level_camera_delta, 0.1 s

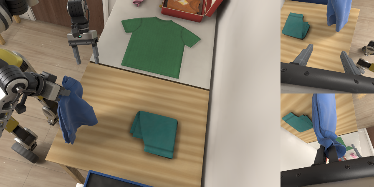R -208 694 395, 41 85 34, -84 21 50, 8. L -163 776 596, 17 80 -57, -95 29 12, 74. Base. Camera 1836, 7 86 50, 100 -8 0

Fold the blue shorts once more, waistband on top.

R500500500500500500499 L495483494498514493502 B500500500
